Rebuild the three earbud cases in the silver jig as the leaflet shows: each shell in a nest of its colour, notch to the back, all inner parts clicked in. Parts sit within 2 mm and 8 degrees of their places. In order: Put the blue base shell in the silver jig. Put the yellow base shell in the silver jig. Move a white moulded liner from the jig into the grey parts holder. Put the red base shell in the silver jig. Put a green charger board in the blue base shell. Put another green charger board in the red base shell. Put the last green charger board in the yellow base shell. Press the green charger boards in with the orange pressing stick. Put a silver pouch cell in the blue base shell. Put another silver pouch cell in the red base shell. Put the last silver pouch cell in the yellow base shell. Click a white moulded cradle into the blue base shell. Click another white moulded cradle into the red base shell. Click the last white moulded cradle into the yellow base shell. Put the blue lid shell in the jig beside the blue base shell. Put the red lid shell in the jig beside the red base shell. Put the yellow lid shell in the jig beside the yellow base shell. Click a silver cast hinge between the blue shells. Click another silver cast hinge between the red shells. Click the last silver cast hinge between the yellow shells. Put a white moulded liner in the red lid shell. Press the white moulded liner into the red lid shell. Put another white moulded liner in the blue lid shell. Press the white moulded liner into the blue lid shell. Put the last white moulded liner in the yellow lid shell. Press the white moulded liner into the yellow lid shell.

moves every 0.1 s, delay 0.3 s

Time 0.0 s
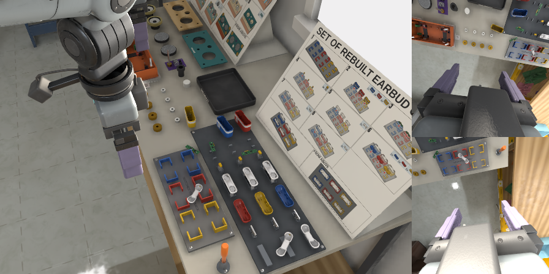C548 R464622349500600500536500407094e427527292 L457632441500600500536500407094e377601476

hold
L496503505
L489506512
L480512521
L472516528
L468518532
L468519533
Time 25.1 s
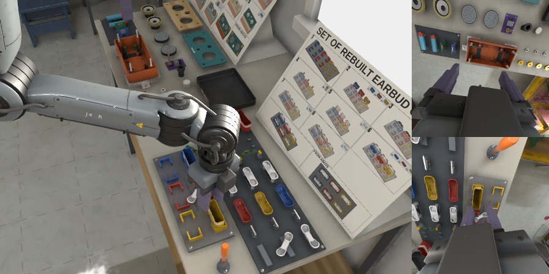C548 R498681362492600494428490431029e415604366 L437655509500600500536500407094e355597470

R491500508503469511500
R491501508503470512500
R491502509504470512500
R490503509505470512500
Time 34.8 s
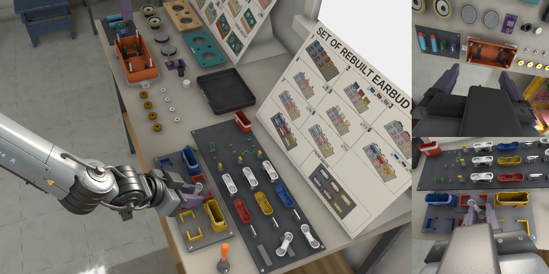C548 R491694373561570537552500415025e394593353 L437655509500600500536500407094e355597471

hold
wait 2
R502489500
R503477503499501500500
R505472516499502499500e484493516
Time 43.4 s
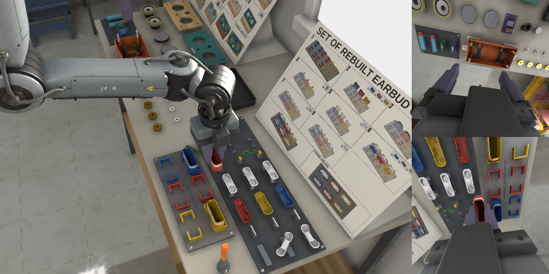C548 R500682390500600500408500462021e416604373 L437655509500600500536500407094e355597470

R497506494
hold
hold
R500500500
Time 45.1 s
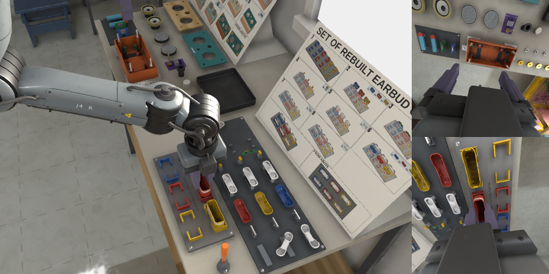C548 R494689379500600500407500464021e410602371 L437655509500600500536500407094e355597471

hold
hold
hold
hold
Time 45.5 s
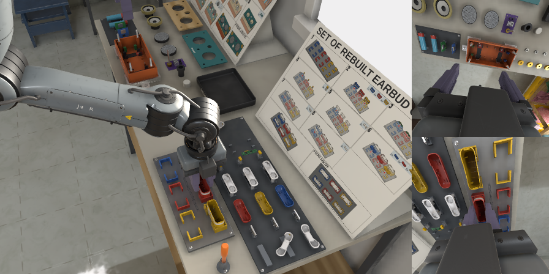C548 R494691378500600501407500464031e410603372 L437655509500600500536500407094e355597471

hold
R500490502499501500500
R501480507498501500493
R505478519496503499500
R508482532494505498500
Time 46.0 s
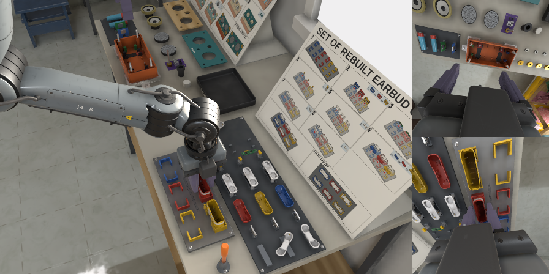C548 R494690378500600500407500464029e410603372 L437655509500600500536500407094e355597471

R509489541493506498500
R508497544492506498500
R508502543492506498500
R507504539493506498500
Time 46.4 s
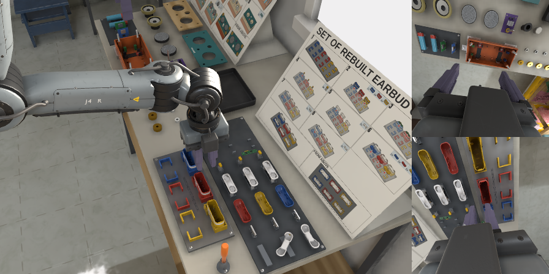C548 R496681389502600493405500469022e414603361 L437655509500600500536500407094e355597471

R505507530495504499500
R504510520497503499500
R502513513498502499500
R501515509
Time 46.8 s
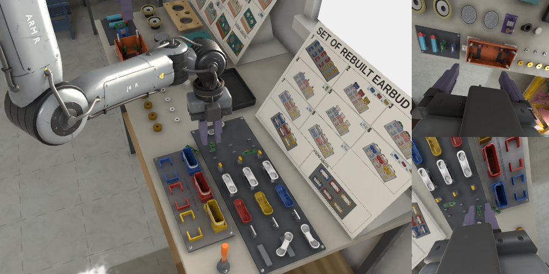C548 R500682407504598481402500478022e436606356 L437655509500600500536500407094e355597471

R501515505500500500500
R500514502
R500508501
hold
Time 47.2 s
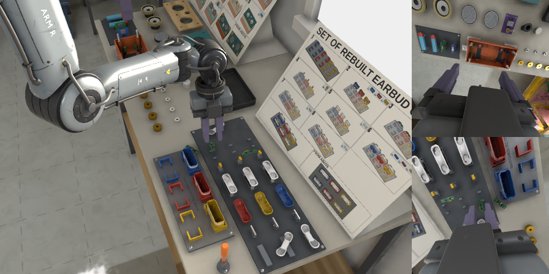C548 R501688412505597478402500481022e441606363 L437655509500600500536500407094e355597471

R500500500
hold
R499501500
R500505500
R500510500
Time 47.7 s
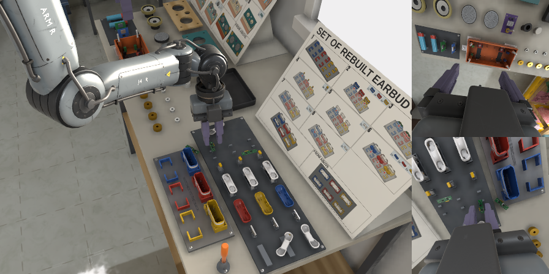C548 R501691412505597478402500481022e441607366 L437655509500600500536500407094e355597471

R500511500e500500503
R500509500
R500505499
hold
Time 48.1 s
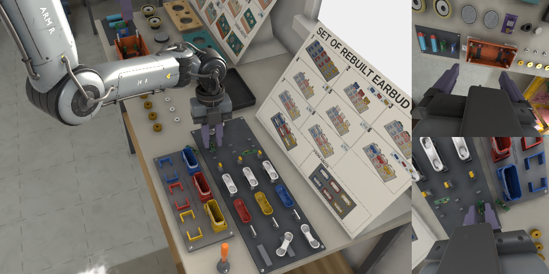C548 R501694412504597478402500481022e440607368 L437655509500600500536500407094e355597471

hold
R500500500500500499486
hold
hold
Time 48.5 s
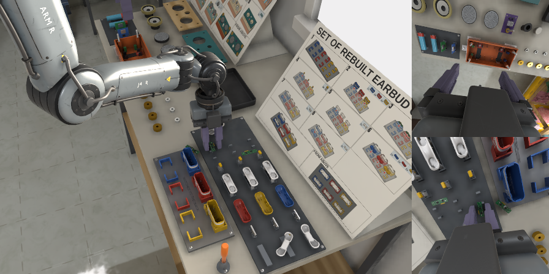C548 R501696412505597478402500481022e440607368 L437655509500600500536500407094e355597471

hold
hold
hold
hold
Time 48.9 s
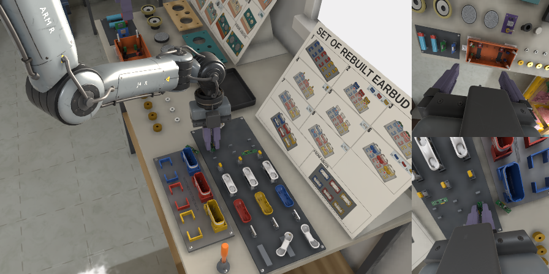C548 R501696412505597478402501481012e440607368 L437655509500600500536500407094e355597471

hold
R498487498501500501500
R494474494502498501500
R485473485506495503500
R477477477510492504500
R474487474511491504500
R477498476510491503500
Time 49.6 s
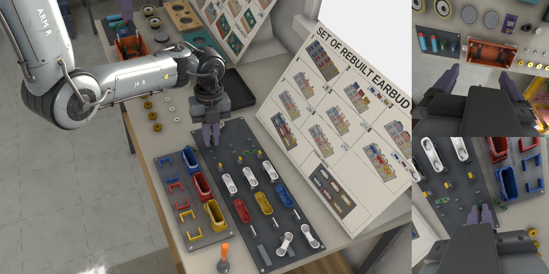C548 R500690411505598480402501479011e438606364 L437655509500600500536500407094e355597471

R483506482507493502500
R489509488504496501500
R496506494
R499502499
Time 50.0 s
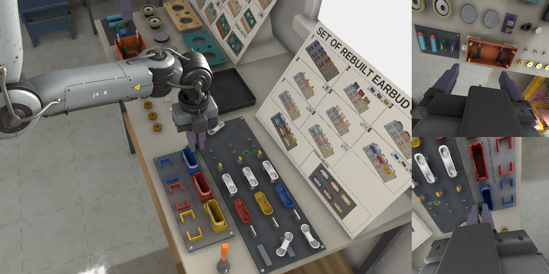C548 R490684401501600496406499467011e415603360 L437655509500600500536500407094e355597470

hold
hold
hold
hold
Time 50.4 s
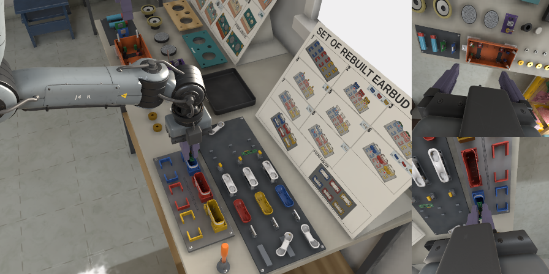C548 R487687398500600499407500464011e409602363 L437655509500600500536500407094e355597471

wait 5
R500503500501500500500
R500505500
R499504500
hold
hold
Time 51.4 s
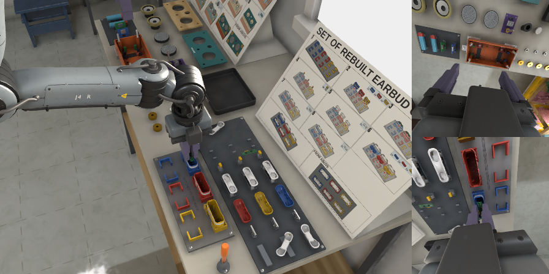C548 R487687398500600500407500464011e409602364 L437655509500600500536500407094e355597471

R500500500500500500510
R500500500500500500505
hold
hold
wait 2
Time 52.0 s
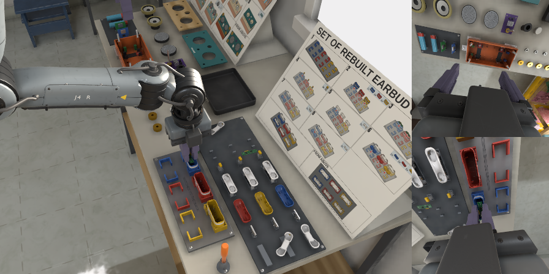C548 R487688398500600500407500464011e409602365 L437655509500600500536500407094e355597471

hold
hold
R506495502500492500506
R514491504500484500500
R521493505500476500500
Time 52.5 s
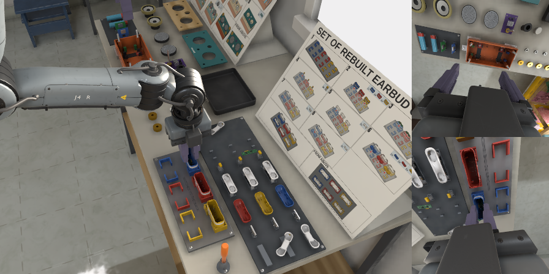C548 R487688398500600500407500464016e409602365 L437655509500600500536500407094e355597471

R525497507500471500500
R526499507500469500500
R526499507501468500500
R526499507500468500500
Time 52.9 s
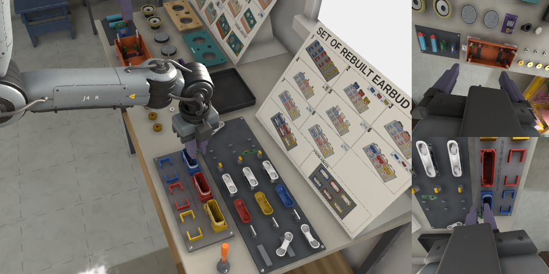C548 R492686399500600500417500444023e414603363 L437655509500600500536500407094e355597471

R526500507500468500500
R527500507500468500500
R527500507500468500500
R526502507500469500500
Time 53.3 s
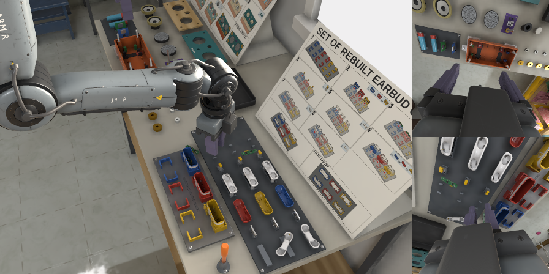C548 R503686402500600500454500411022e425606364 L437655509500600500536500407094e355597471

R524505506501471500500
R519508505501477500500e529498500
R514511504500483500500e525497498
R508513502500490500500
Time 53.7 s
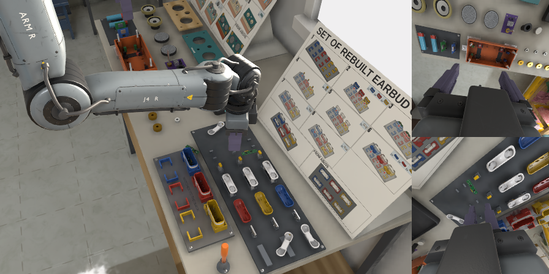C548 R515686406500600500502500400022e439607366 L437655509500600500536500407094e355597471

R503514501500496500500
R501509500500499500500
hold
hold
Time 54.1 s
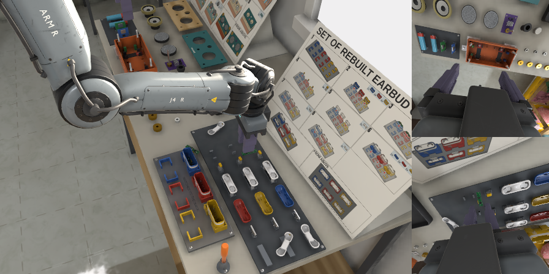C548 R522691407500600500529500404022e449606366 L437655509500600500536500407094e355597471

hold
hold
hold
R500506500
R500511500
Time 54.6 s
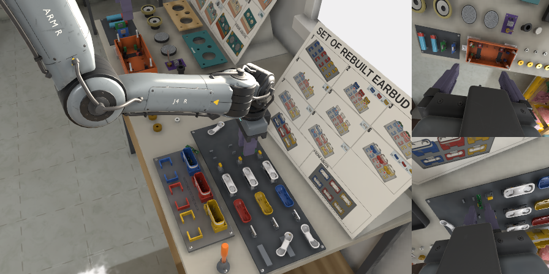C548 R522693407500600500530500405022e451605366 L437655509500600500536500407094e355597471

R500511500
R500509500
R500505500
hold
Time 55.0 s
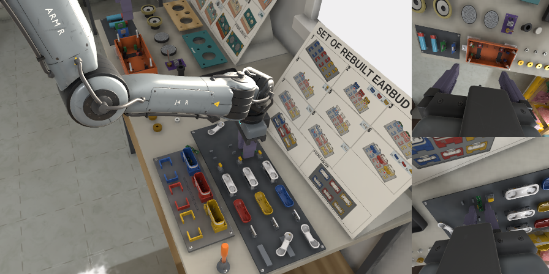C548 R522696407500600500530500405022e452605366 L437655509500600500536500407094e355597471

hold
hold
R500501500500500500486
hold
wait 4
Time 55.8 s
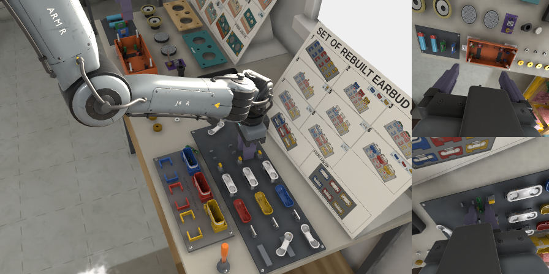C548 R522697408500600500530500405022e452605366 L437655509500600500536500407094e355597471

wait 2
R498487498500502500500
R495473496500507500500
R488470489500518500500
R480474482500528500500
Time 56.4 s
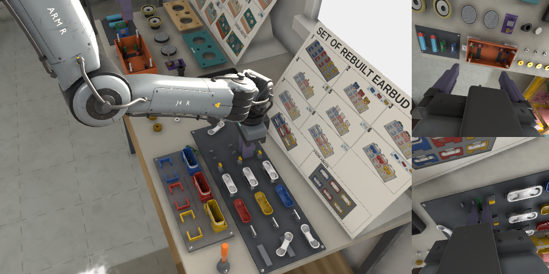C548 R522697408500600500530500405012e452605366 L437655509500600500536500407094e355597471

R476484478500533500500
R475494478499536501500
R476499478499537501500
R476500478499536500500
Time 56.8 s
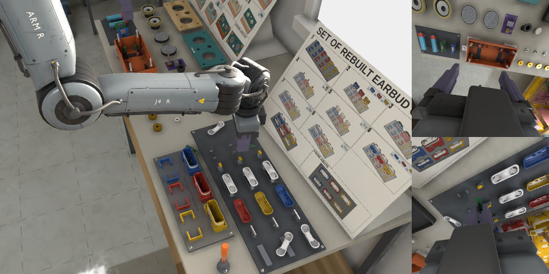C548 R517685403500600501505501400012e439606365 L437655509500600500536500407094e355597471

R475500477500536499500
R476500477500536500500
R477502479500535500500
R479503481499532500500
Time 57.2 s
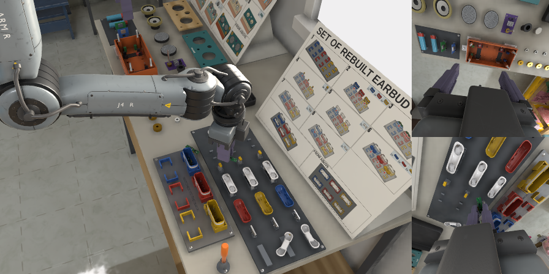C548 R507684393500600500451500413012e424605365 L437655509500600500536500407094e355597471

R483506485499524500500
R489509489499516500500
R495506495500508500500
hold
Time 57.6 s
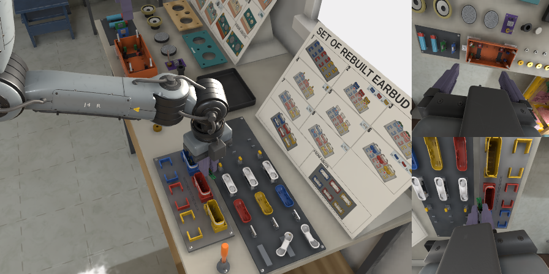C548 R496684384500600500413500450012e411603367 L437655509500600500536500407094e355597471

R500500500
hold
hold
hold
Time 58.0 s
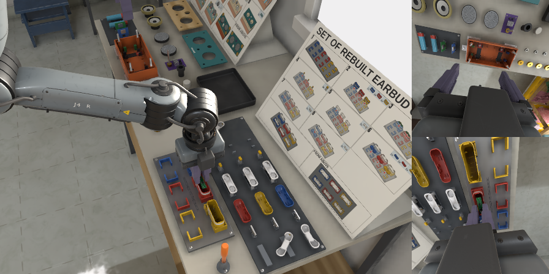C548 R493687381500600500407500464012e409602369 L437655509500600500536500407094e355597471

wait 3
R500503500499500500500e501500492
R500505500
R499504499499500500500
R500501501
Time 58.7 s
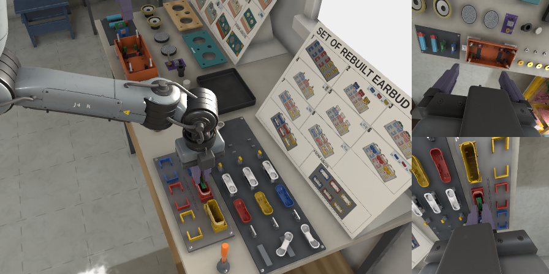C548 R493687381500600500407500464012e409602369 L437655509500600500536500407094e355597471

hold
hold
R500500500500500500510
R500500500500500500505
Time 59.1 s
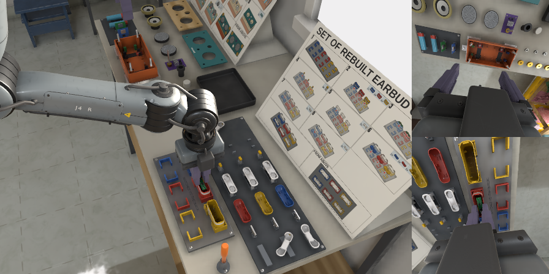C548 R493688381500600498407499464012e410602366 L437655509500600500536500407094e355597471

hold
hold
hold
hold
hold
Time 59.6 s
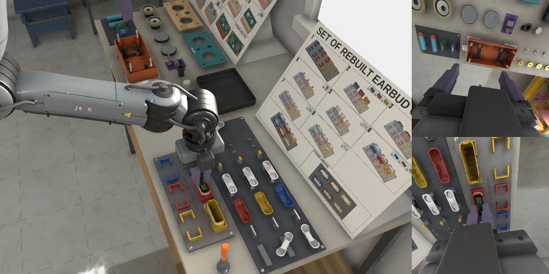C548 R493688381500600498407499464020e410602366 L437655509500600500536500407094e355597471

hold
hold
Re500500491
Re502500486
Re502499487
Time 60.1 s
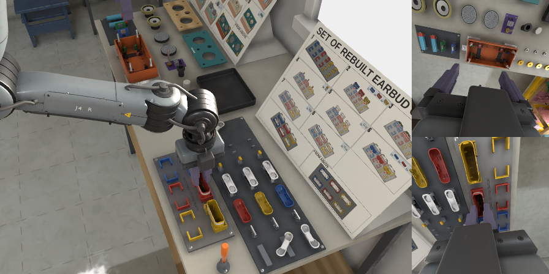C548 R493688381500600498407499464017e410602366 L437655509500600500536500407094e355597471

R500498504500504500531
R498493512501511500500
R497492521501518499500
R496495528500525500500e502501500
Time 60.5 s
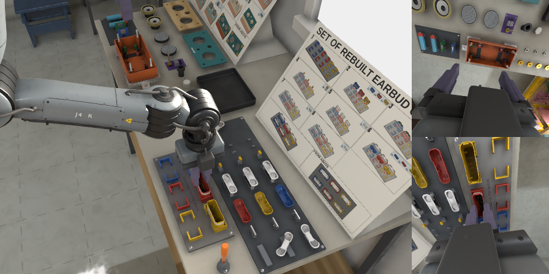C548 R493688381500600498407499464017e410602362 L437655509500600500536500407094e355597471

R496498532500530500500e506503502
R497499534501532500500e507503507
R495501534501532500500e507503510
R495502533500531500500
